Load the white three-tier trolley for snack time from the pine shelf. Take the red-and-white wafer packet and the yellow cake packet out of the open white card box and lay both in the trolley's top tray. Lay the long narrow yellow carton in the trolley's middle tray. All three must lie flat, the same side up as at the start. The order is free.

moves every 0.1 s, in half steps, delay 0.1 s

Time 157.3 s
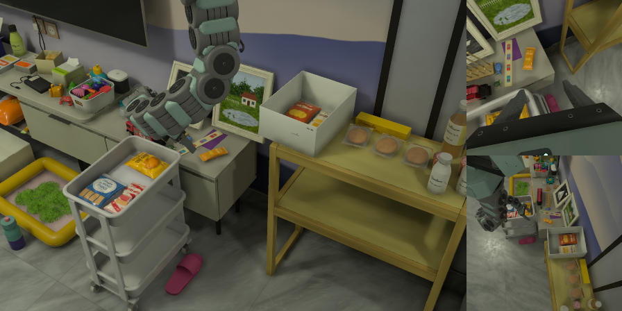C540 R450798612535588533571498430082e433712537

hold
hold
R513490510500502500478
R531478521502506499500
R555464534503510497500
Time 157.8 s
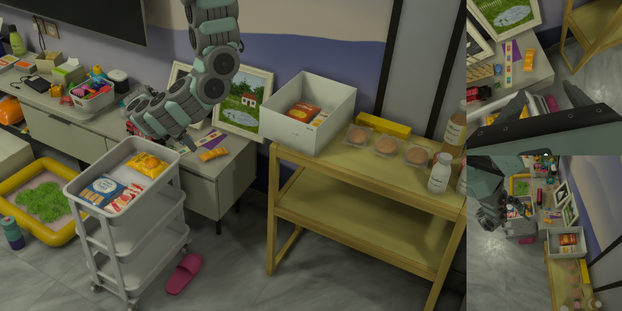C540 R452796613535588533570498429082e433712538

R572452541503514497500e519504531
R585440548503518500500e523504543
R592432550502520499500
R597428549502524499500
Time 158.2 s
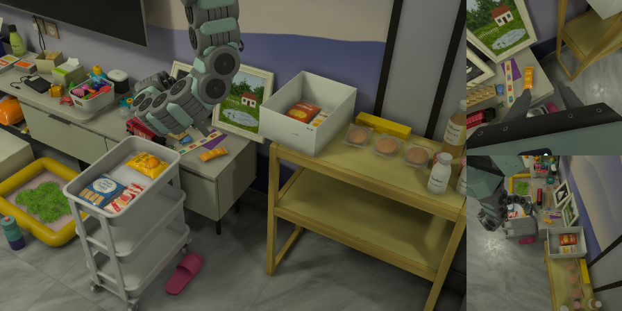C540 R468785622539587531563500422060e436711544

R599426545502526499500
R602426540500526500500e510476583
R600426531497526500500
R601422530497528503500
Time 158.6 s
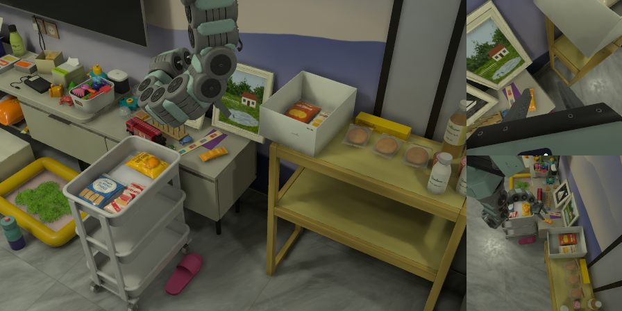C540 R489770631543587524548500412060e439708559

R600424522495530504500
R602422515497532503500e529460609
R604422509497534503500e519432609
R605426497498534501500e529432602
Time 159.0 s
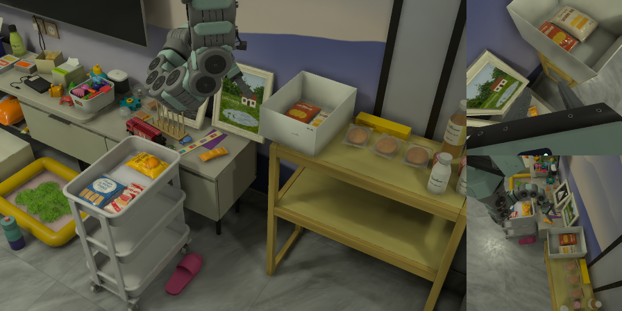C540 R510754635544589513528500404060e445702579

R607428487500534497500e541444586
R610434472501534492500e547460568
R610438459501534489500e554480551
R608446442503534485500e548486535
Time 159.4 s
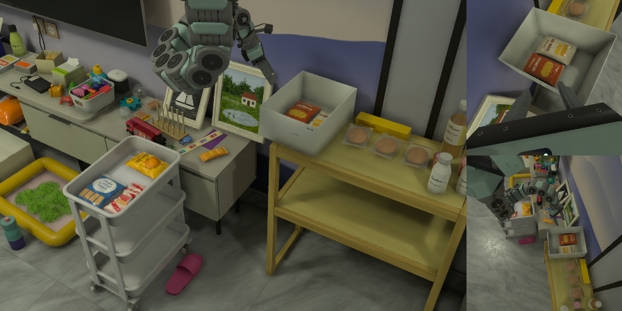C540 R530741633547588503506500400060e453689598

R607452435504534480500e541484523
R605466429504532480500e547500512
R607480428504532483500e559516508
R611502440507528489500e580516514
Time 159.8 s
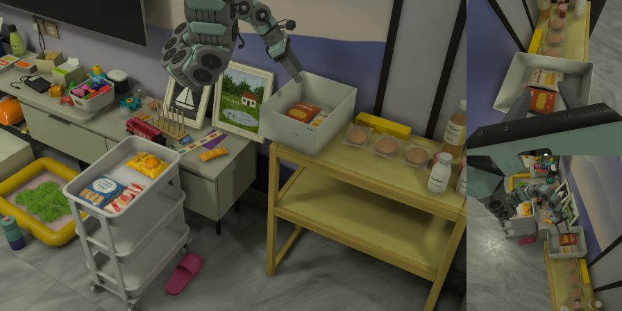C540 R555730617557582491479504402060e463687604

R615522460509526498500e602518518
R614540482512522505500e627532513
R608552495513518512500
R600560507516514518500
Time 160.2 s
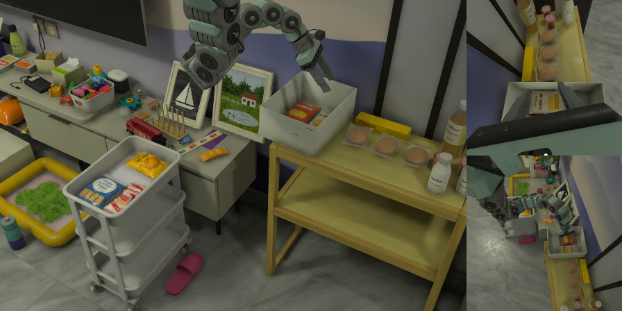C540 R576735610556582486463509408060e485691607

R594564518518512521500
R589570524518510524500
R586572530516508525500
R578568531516508525500
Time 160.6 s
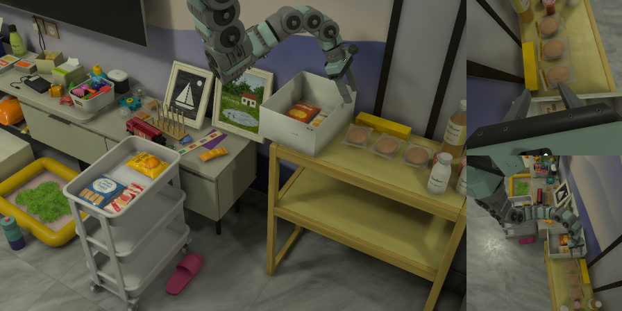C540 R600750613540591488450511414060e514693608

R564562529515506524500
R549548524512504521500
R531536518510502515500
R513524512508502509500
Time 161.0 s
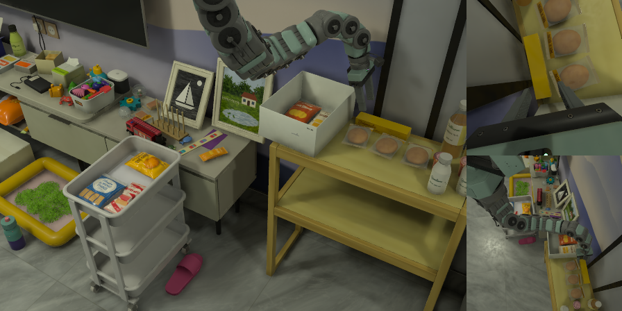C540 R613761617525597492444508418060e543691601

R501512507507500505500
hold
hold
hold
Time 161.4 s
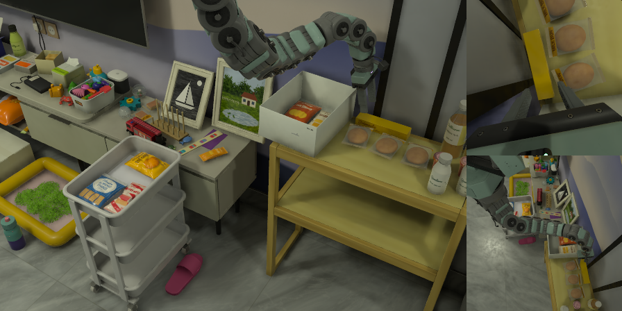C540 R614763618522597495443509418060e548690598

hold
R498500501
hold
R498500501
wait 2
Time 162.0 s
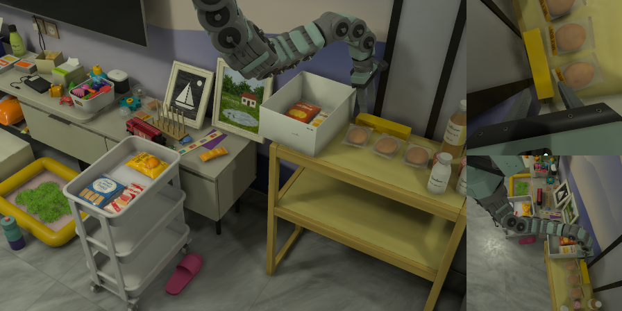C540 R614764619522597496444509418060e548690598

hold
R503520500
R508542501
R514554498
R513558500
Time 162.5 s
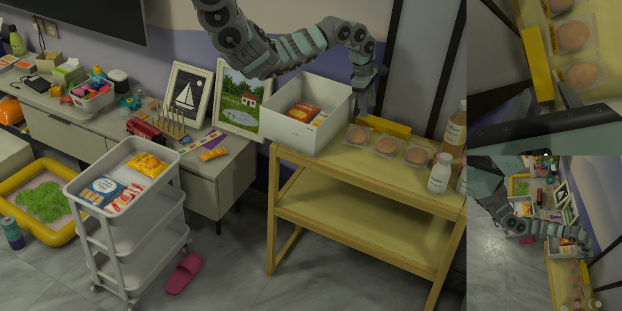C540 R615769618522597495443509418060e550692597

R508550501
R506540500
R507530502
R504528502
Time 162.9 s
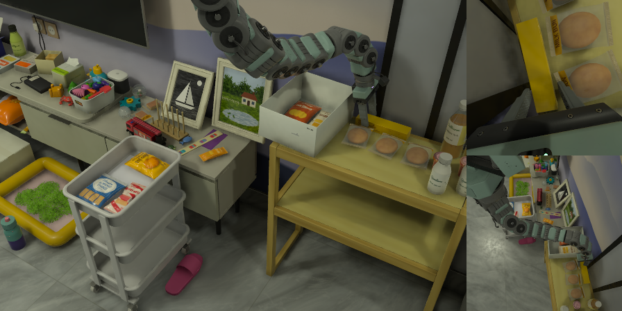C540 R617779618522597495443508418060e555694594

R503516500
hold
hold
R499502498
